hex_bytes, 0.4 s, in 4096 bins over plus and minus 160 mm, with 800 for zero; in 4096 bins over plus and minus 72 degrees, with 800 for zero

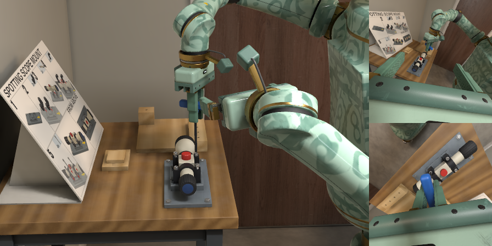R 19 507 1313, 1 100 0, -45 0 -89, 15. L 87 339 959, -22 18 96, 96 -10 24, 110. Base. Camera 666, -1 37 93, 100 1 0

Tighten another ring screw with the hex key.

8007F88467F87F4847FFF800800800800800800000800800800
